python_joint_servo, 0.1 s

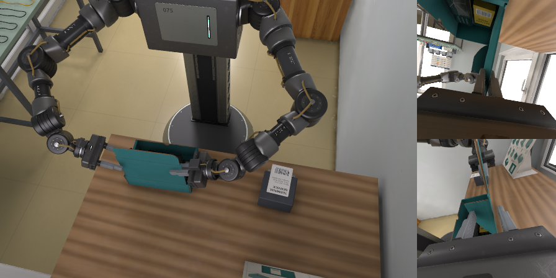R joints 74 43 -87 80 -31 45 52, 596 -146 182, -2 94 -34, 100 2 0, 48. L joints 73 34 -87 82 -26 33 59, 600 44 183, 1 -94 -34, 100 1 0, 8. Torso joints 704. Base. Camera 1086 312 1239, -50 -14 -85, -20 98 -5
right.servo_j([1.298, 0.751, -1.526, 1.389, -0.547, 0.784, 0.905])
right.gripper.move(0.048)
left.servo_j([1.281, 0.590, -1.516, 1.431, -0.457, 0.579, 1.027])
left.gripper.move(0.008)
torso.move(0.704)
base.move(0.000, 0.000, 0.000)

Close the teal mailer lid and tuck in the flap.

right.servo_j([1.327, 0.776, -1.557, 1.317, -0.580, 0.879, 0.855])
right.gripper.move(0.060)
left.servo_j([1.281, 0.590, -1.516, 1.432, -0.456, 0.578, 1.027])
left.gripper.move(0.000)
